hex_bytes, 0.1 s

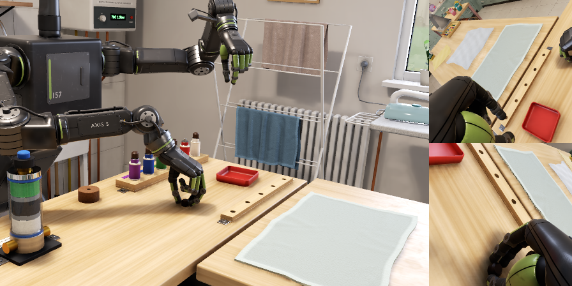R -44 459 1142, 0 100 -1, 100 0 -3, 15, tips 15 30 125, 24 60 126, 6 62 126, -10 40 66, -21 39 59. L 58 194 1418, 0 100 0, -50 0 87, 8, tips 15 -30 125, 16 -64 126, 6 -43 74, -10 -40 66, -21 -39 59. Base. Camera 476, 2 26 96, 100 -6 0

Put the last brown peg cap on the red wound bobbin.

8077FF802800800800FFF8007F48068008008008007F0805800800800800800800800800800800800800E95800800800800800800800800800800800800800800800800800800
